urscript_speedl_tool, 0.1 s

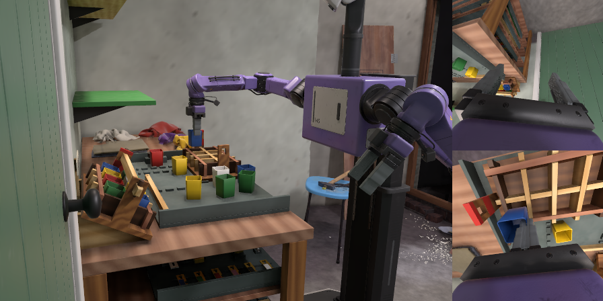R -127 307 1676, -1 100 2, 36 2 -93, 2. L 310 260 838, -57 82 5, -8 0 -100, 94. Base. Camera 470, 0 23 97, 100 -1 0

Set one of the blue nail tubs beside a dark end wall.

speedl(in_tool([0.000, -0.004, 0.007, 0.00, 0.00, 0.00]), a=5) # right
rq_move(255) # right
speedl(in_tool([0.000, 0.000, 0.000, 0.00, 0.00, 0.00]), a=5) # left
rq_move(0) # left
set_base([0.000, 0.000, 0.00])
